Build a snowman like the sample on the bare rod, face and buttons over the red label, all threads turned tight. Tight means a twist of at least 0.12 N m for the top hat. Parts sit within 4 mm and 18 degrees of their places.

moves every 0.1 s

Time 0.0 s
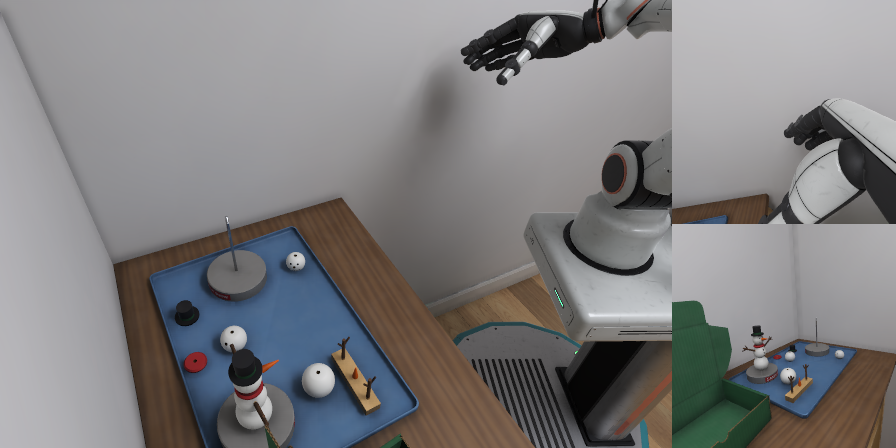C543 R579604493420555477480510597136t521485675i530648677m506649678r482650673l460647646e640550375

hold
Ri499500500m500498500
Ri497500500m500473498r500485502l500497502
Ri494500500m501437479r501441491l502469509
Ri493500499m502423446r502416458l508424494
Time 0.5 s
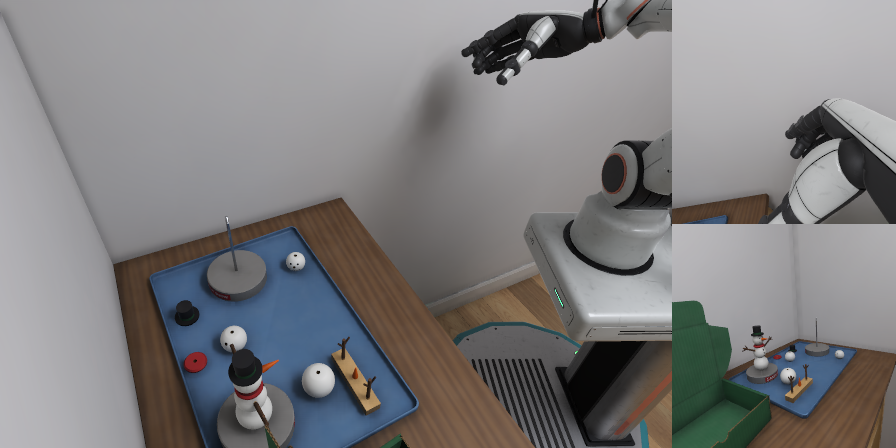C543 R579604493420555477480510597118t521485675i525648677m506599666r483607670l462626654e640550375

Rm503445439r503430425l510414454
Rm502478457r502469436l507446436
Rm501496484r501495466l501486450
Rm500499491r501500491l500502478
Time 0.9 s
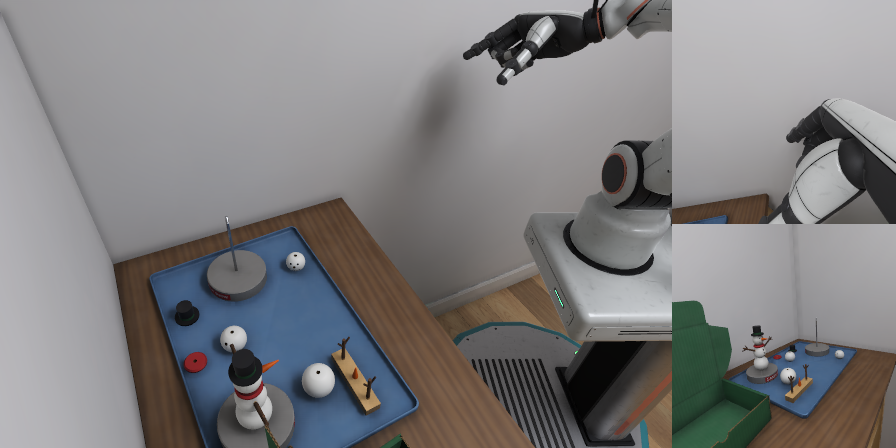C543 R579604493420555477480510597097t521484675i522643678m509562611r485557596l469554590e640550375

Ri500501500m500500494r501500496l501502492
R495503499498498500500t500506501i500496500
R488508497496496500500t500511501i500490500
R478517495492493500500t500513501i500488500
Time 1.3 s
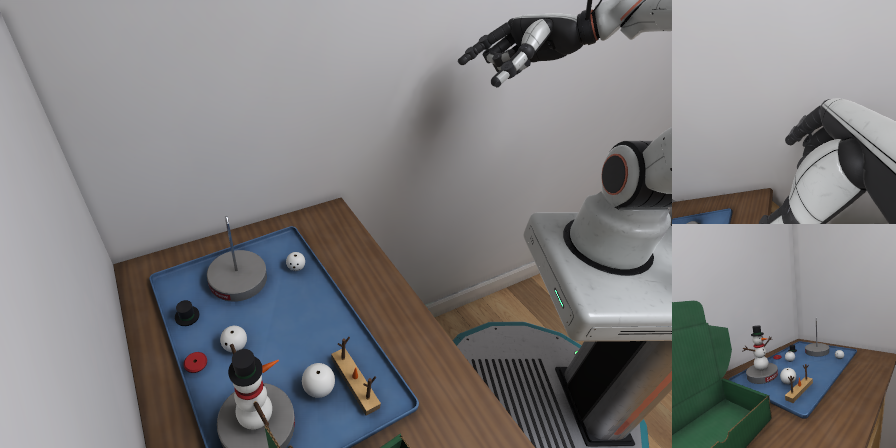C543 R576607492421554472475514596084t522493676i522635678m509562606r486557594l470556585e641548377

R466526491488490500500t500513500i500489499
R458531486487487500500t499512500i499488500
R455532479489486499500t499512500i499488500
R455530470492487498500t500513500i500488500
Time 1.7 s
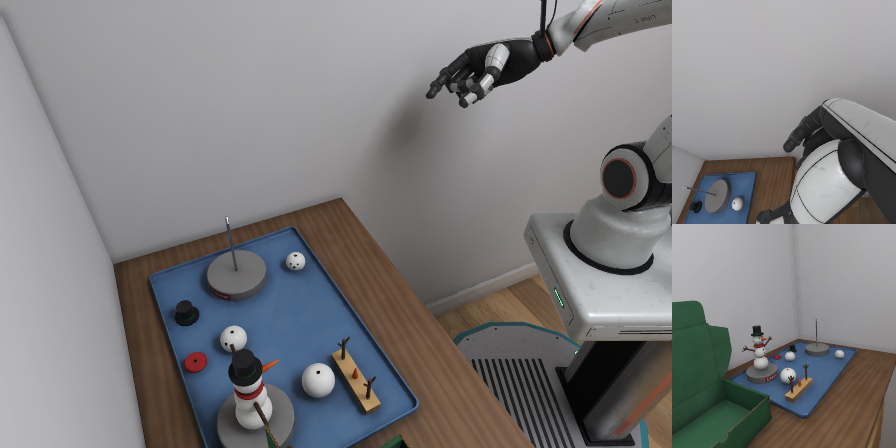C543 R558620483430548447457531585061t521509677i521620678m509562606r486557594l470556585e647539398

R458526463496487498500t500512500i500495500
R463521456500487499500t500503500
R467517450503487500500t501509500i501488500m500500498r500500498l500500498
R470512447505487500500t500501500i500497500m500500499r499500500l500500499
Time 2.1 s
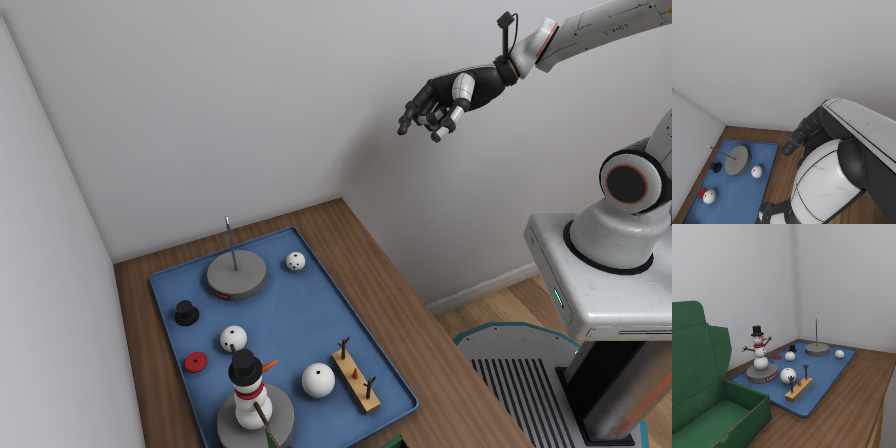C543 R543629462444550434441532574046t521519677i522610678m509562605r486557593l470556584e650537408

R471510447506486500500t500507500i500493500
R471509446506485501500t500499500i500505500m500500501r500500501l500500501
R473510445505485501500i500503500
R474511443505486502500
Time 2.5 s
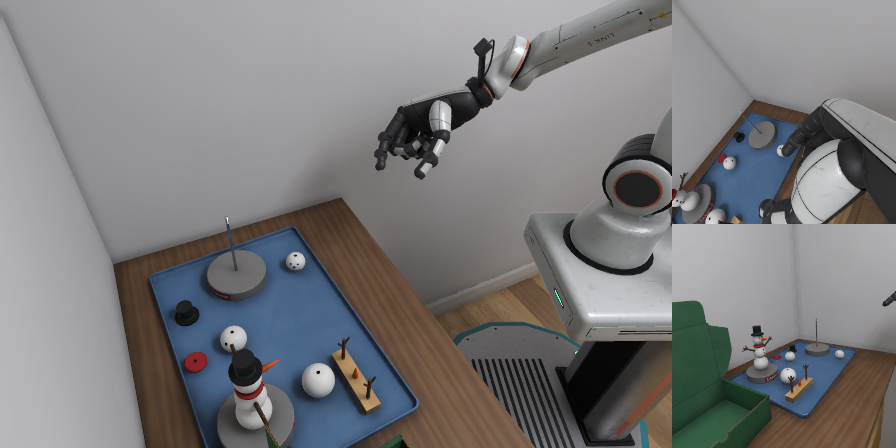C543 R531634438460556427425526561047t522520677i522613678m509562605r486557593l469556585e653536414

R474511444505486502500
R473511443505486501500
R472510443505486501500
R474509445505487501500
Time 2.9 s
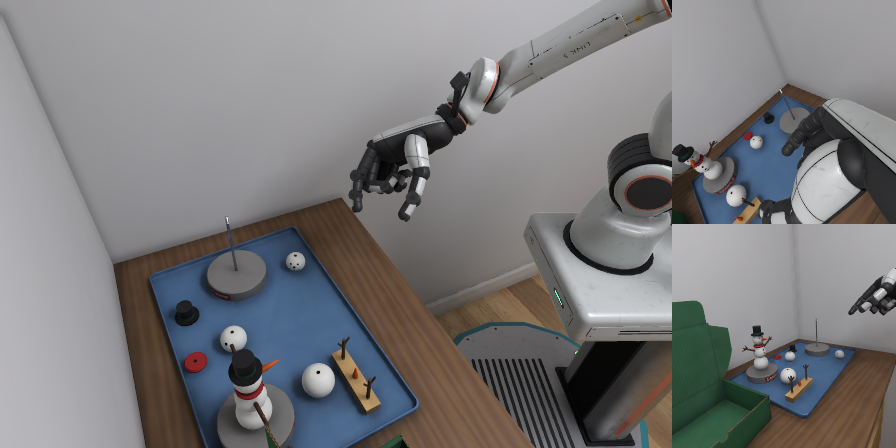C543 R521639413477562425413522545047t522519677i522613678m509562606r486557593l469556585e646535422

R476508449505489502500
R481506460504492502500
R487504473503494502500
R493501485
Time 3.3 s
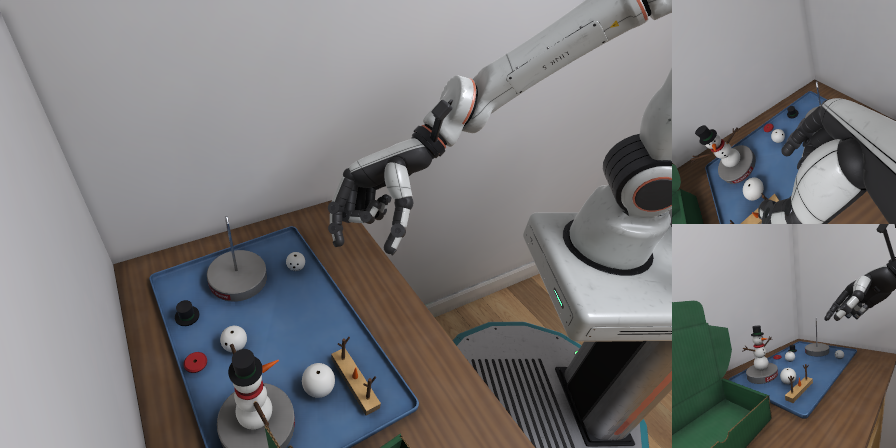C543 R514643398485566426408518535047t522519677i522613678m509562606r486557593l469556585e636535425

R498499495
hold
hold
R500499501500500500500
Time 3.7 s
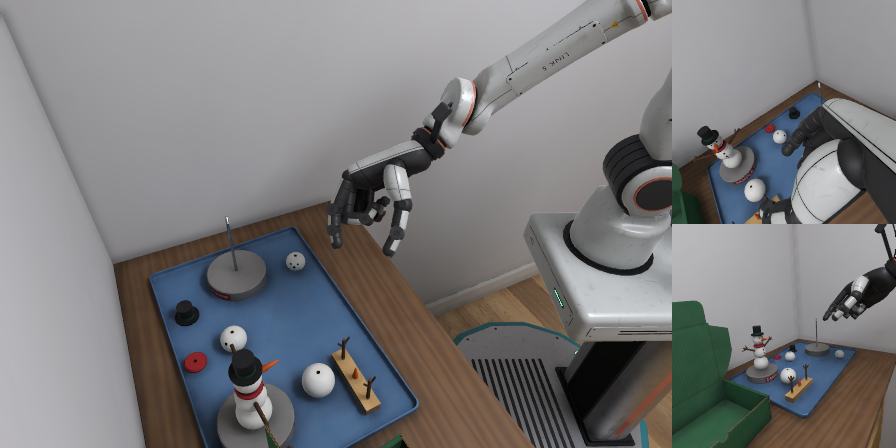C543 R513642397484566426408517535047t522519677i522613678m509562606r486557593l469556585e636535425

hold
R501498500
R501493500e500494500
R501485500e499486500
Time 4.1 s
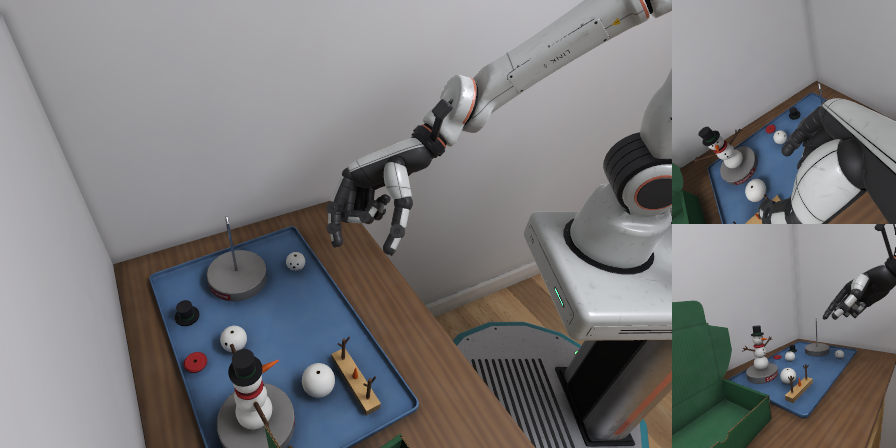C543 R513640397485566426408518535047t522519677i522613678m509562606r486557593l469556585e636534425

R500479501e500480500
R500477501e501480500
R501478500e500480500
R501484500e497481500
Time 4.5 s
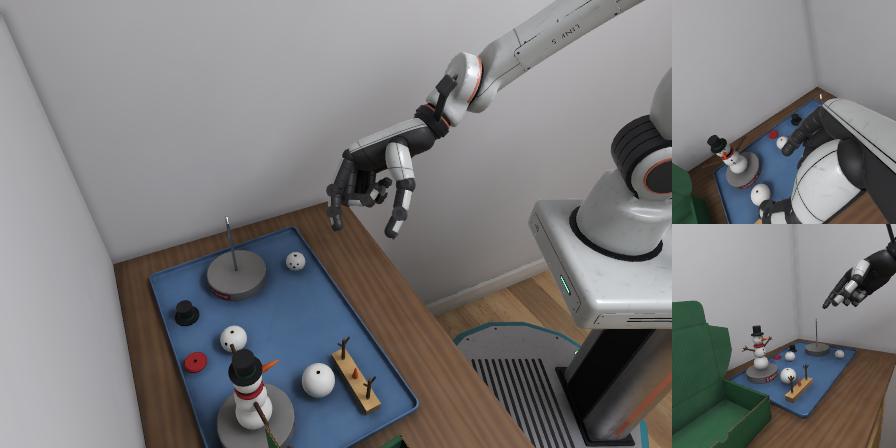C543 R513631397484566426408517535047t522519677i522613678m509562606r486557593l469556585e637525425

hold
hold
hold
hold
hold
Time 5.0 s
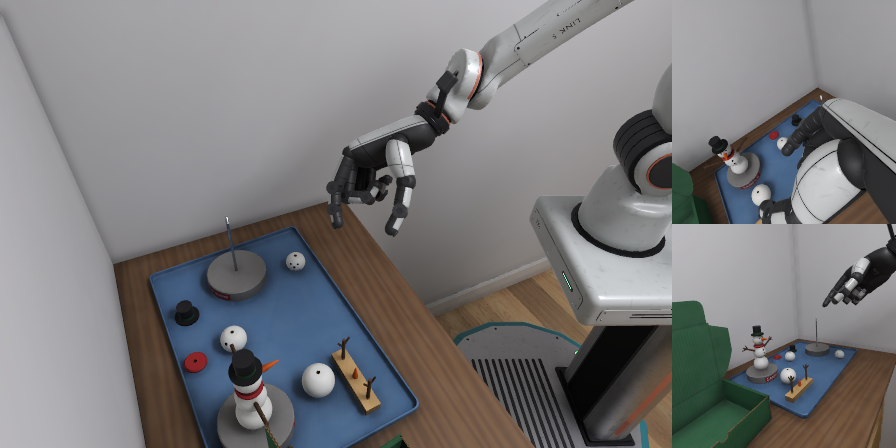C543 R513630397485566426408518535047t522519677i522613678m509562606r486557593l469556585e636522425

B501499500
B508495500
B520486500
B532478500
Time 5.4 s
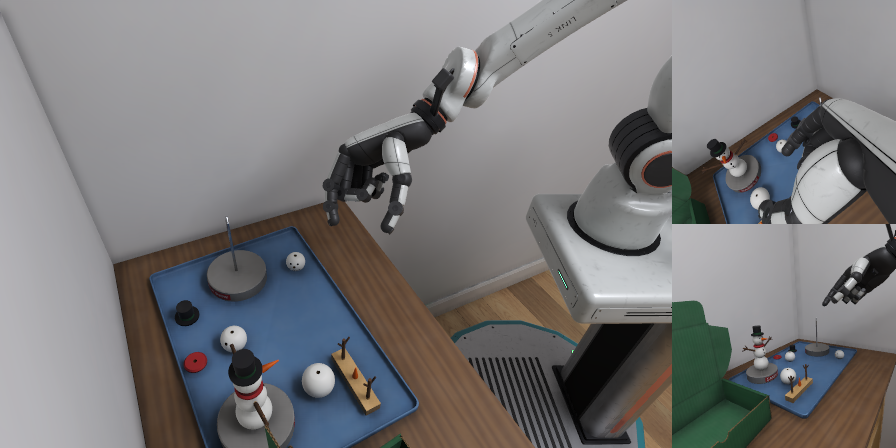C543 R510630399484566427408517535047t522519677i522613678m509562606r486557593l469556585e632522427

B540472501
B541472501
B536475500
B525482500
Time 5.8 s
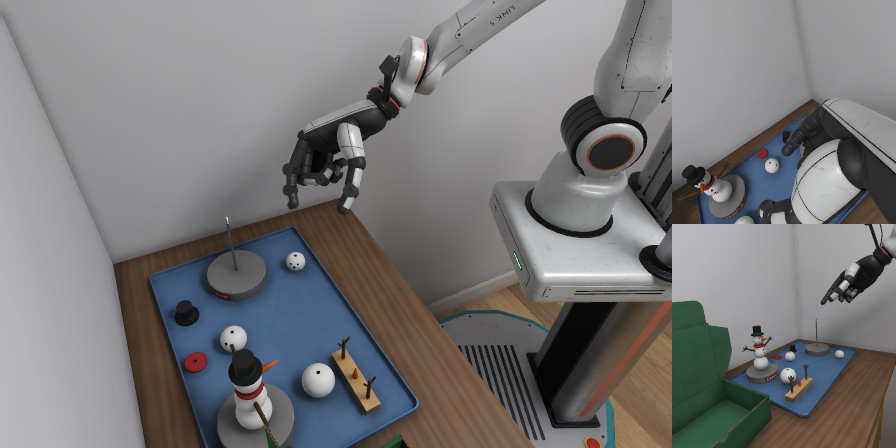C543 R492630411485566426408518535047t522519677i522613678m509562606r486557593l469556585e615522439

B511492500
hold
hold
hold
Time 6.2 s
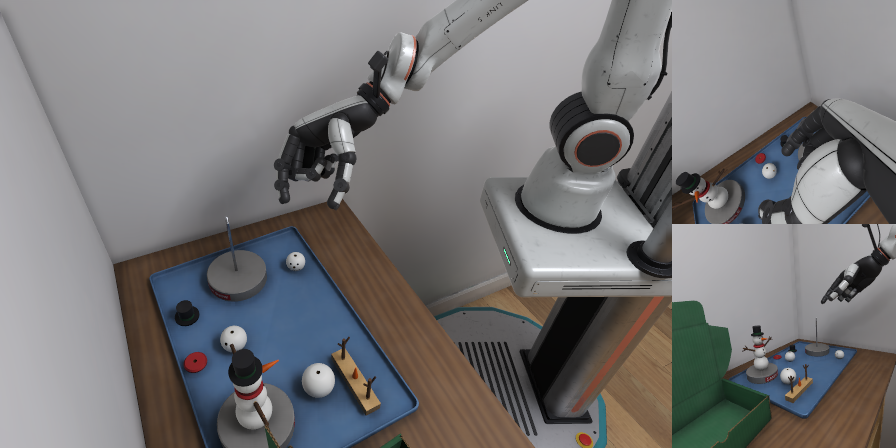C543 R490630413485566426408518535047t522519677i522613678m509562606r486557593l469556585e612522441

hold
hold
hold
R502504494
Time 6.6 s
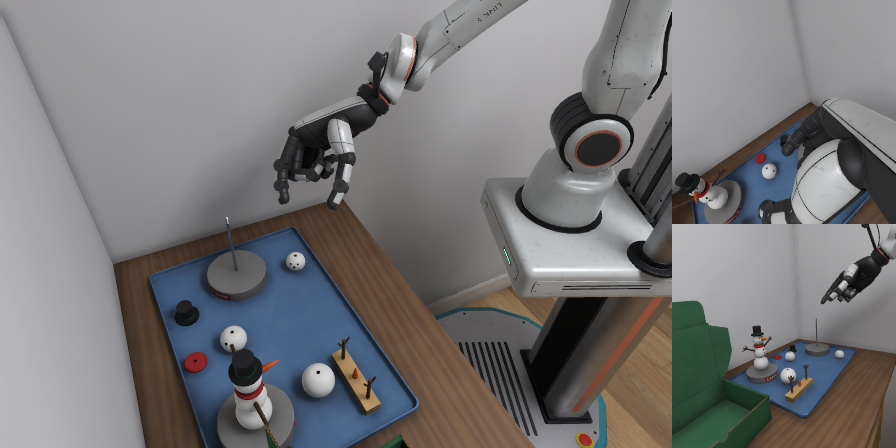C543 R489630413485566426408518535047t522519677i522613678m509562606r486557593l469556585e612522441

R502511486499500499500
R503520476499499499500
R504527468499499499500
R506534463498499498500
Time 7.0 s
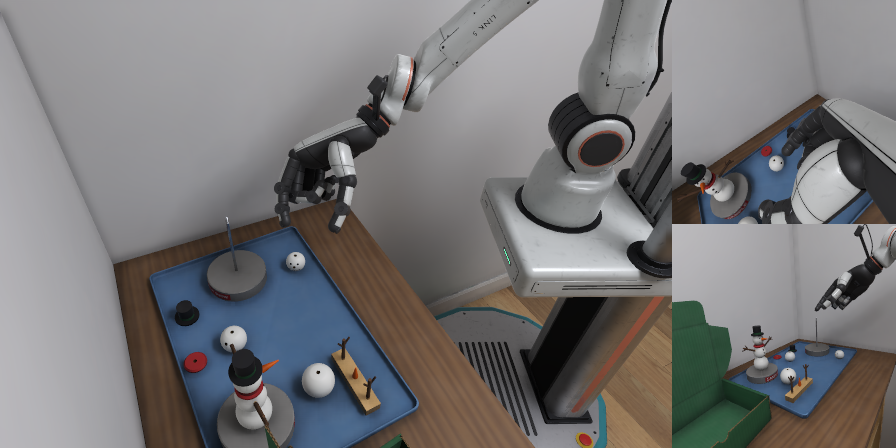C543 R490638403487565425408519533047t522519677i522613678m509562606r486557593l469556585e606523441

R506539462498499498500
R505543464498499498500
R505546465499499498500
R505548467499499498500
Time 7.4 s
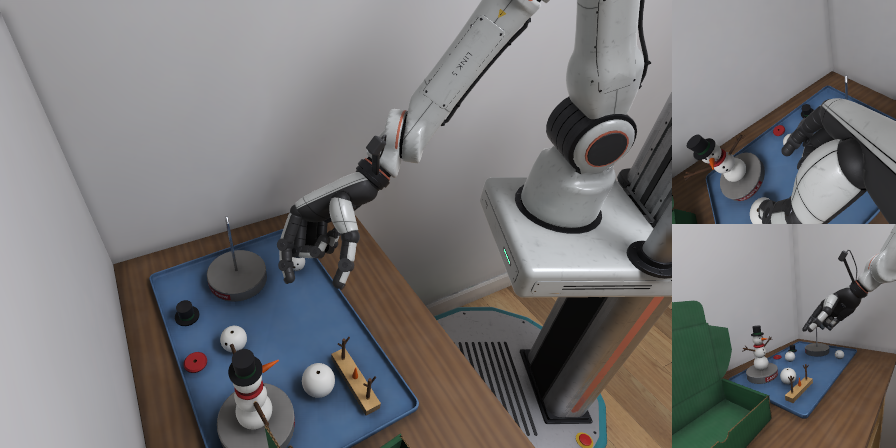C543 R493657386491564424408524531047t522519677i522613678m509562606r486557593l469556585e589527436

R505549470498499498500
R504546474498499498500
R504542477499499498500
R503530484
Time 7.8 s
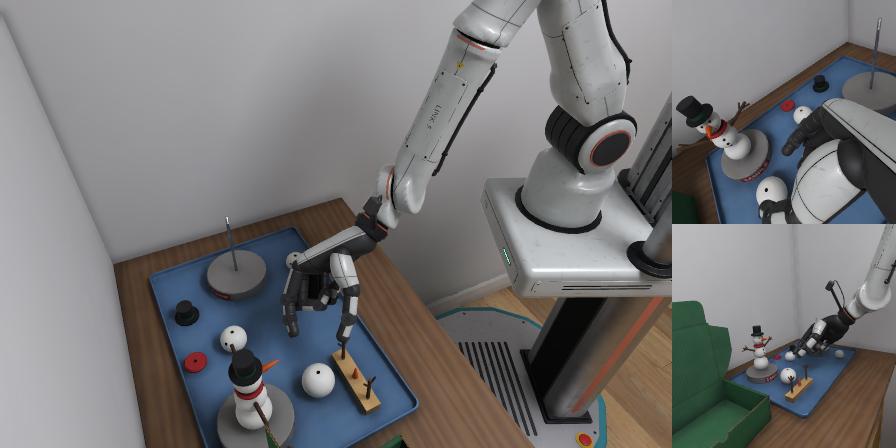C543 R495677374495563422408528528047t522519677i522613678m509562606r486557593l469556585e569537428

R502519490499500500500
R502508496
R501502499
hold
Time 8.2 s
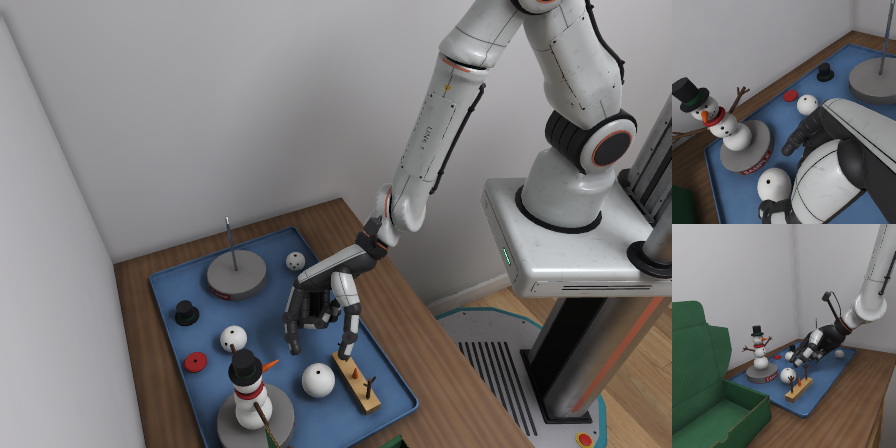C543 R495682371495562422408528528047t522519677i522613678m509562606r486557593l469556585e565540425

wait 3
R501498501
hold
R501498501
hold
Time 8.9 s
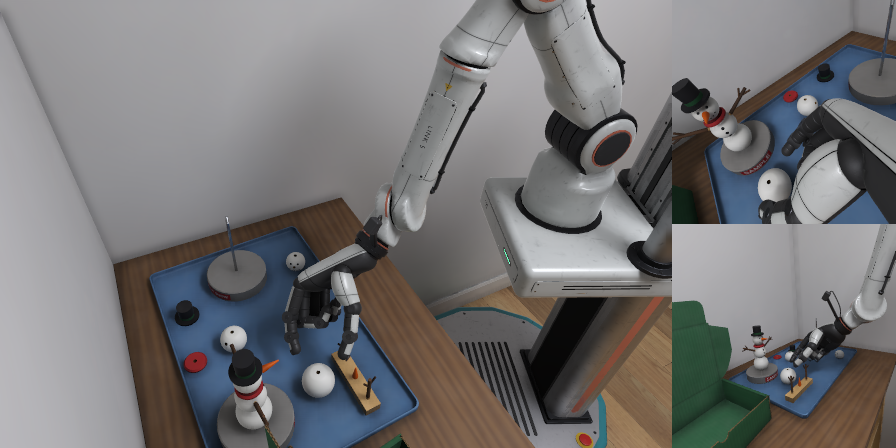C543 R495682371495562422408528528047t522519677i522613678m509562606r486557593l469556585e565540425

R501499501
R501500501
R501505498
R501511495
R501517491
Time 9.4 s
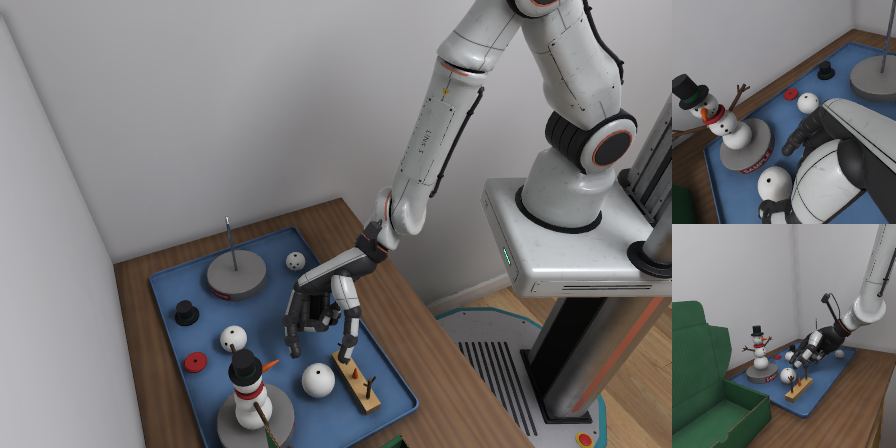C543 R495684370495562422408528528047t522519677i522613678m509562606r486557593l469556585e563542424

R501521490500500499500
R502519491
R501514493t500504500i500497500
R501510495t500506500i500495500
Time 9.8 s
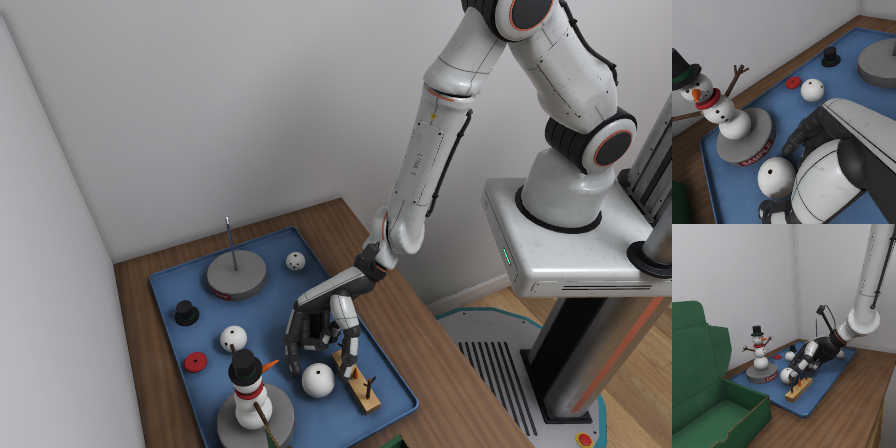C543 R495693366496562422408529528046t522520677i522613678m509562606r486557593l469556585e557548419

R500507497
R501503499t500505500i500495500
R501500500t500504500i500495500
Rt500504500i500495500
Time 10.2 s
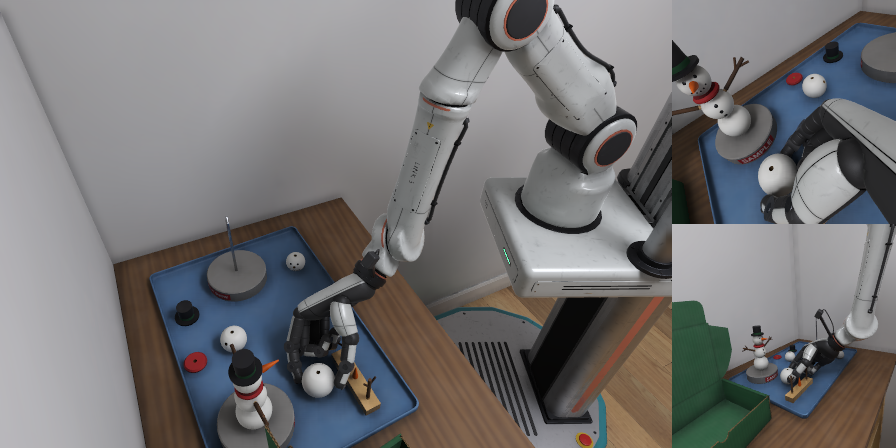C543 R495695365496562422408529528036t522526677i522606678m509562606r486557593l469556585e556550418

Rt500504500i500495500
Rt500502500i500497500
Rt500509499i500491499m500500497r500501498l501500498
Rt501516497i501485497m500499495r500500496l501501496
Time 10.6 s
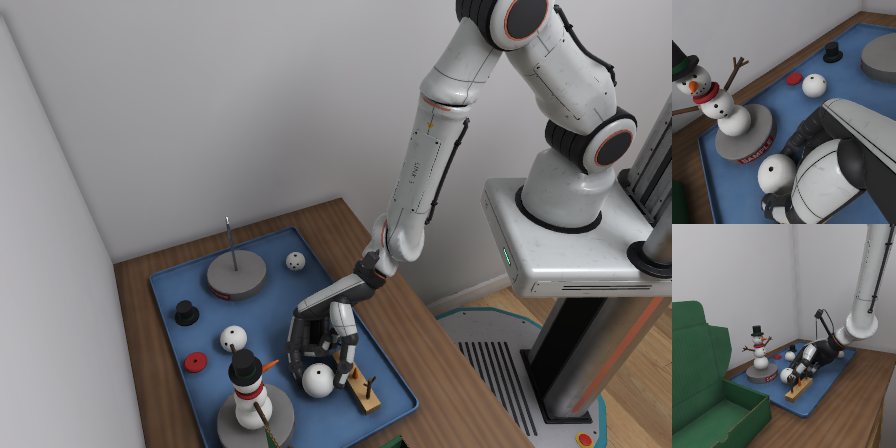C543 R495695365496562422408529528033t521528677i522604678m509562604r486557592l470556584e556550418

Rt501518496i502483496r500500496
R501498501t501519496i502481496m500500495r500500496l501501496
R501491501m500500495r500500496l501501497
R500483502r500500496l501501497
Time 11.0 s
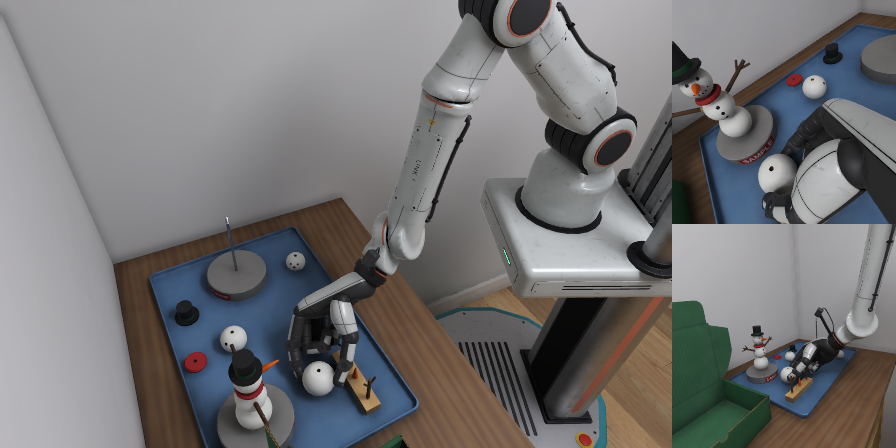C543 R495693365496562422408529528032t521529676i521603678m509562597r486557587l470557579e557549418

R495475505499502499500m500500496r500501496l500501497
R489471509498504496500m500500496r499501496l500500497
R479468516498508493500m500500496r499501496l500501497
R471467522498512491500m500501496r499501497l500501497
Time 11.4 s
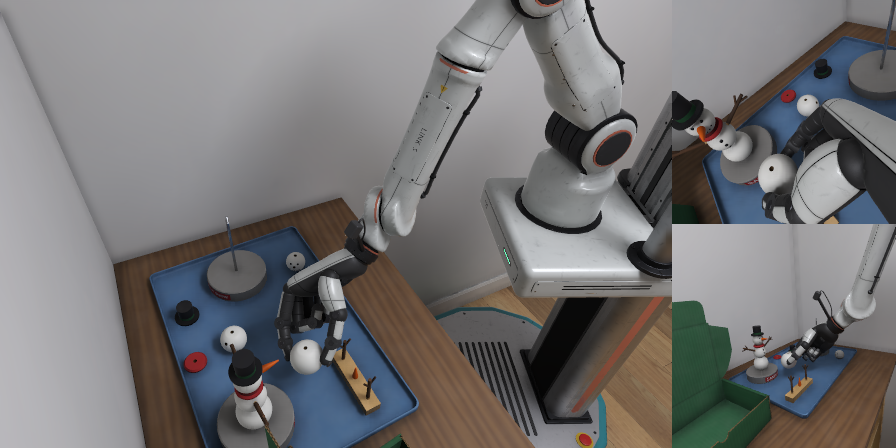C543 R488680370493561421414536536032t521529676i521603678m509562592r486558582l469558575e564541423

R466465525498515491500
R466466525499516492500m500502498r500502498l500501498
R468468523501515495500
R472471520502514497500
